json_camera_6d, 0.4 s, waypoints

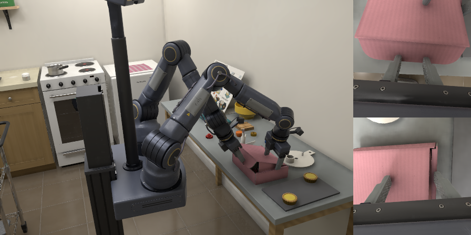R 409 180 1366, -3 80 60, 30 58 -75, 80. L 271 169 1385, 51 72 47, 30 35 -88, 40. Base. Camera 786, -5 -92 -38
{"right": {"position": [0.409, 0.180, 1.366], "rotation": [0.953, -0.159, 0.259, 0.303, 0.583, -0.754], "gripper": 0.080}, "left": {"position": [0.271, 0.169, 1.385], "rotation": [0.806, -0.591, 0.041, 0.305, 0.355, -0.884], "gripper": 0.040}, "base": [0.000, 0.000, 0.000]}

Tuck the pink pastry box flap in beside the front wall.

{"right": {"position": [0.409, 0.185, 1.369], "rotation": [0.952, -0.163, 0.259, 0.305, 0.585, -0.752], "gripper": 0.080}, "left": {"position": [0.287, 0.171, 1.392], "rotation": [0.862, -0.497, 0.100, 0.305, 0.351, -0.885], "gripper": 0.040}, "base": [0.000, 0.000, 0.000]}
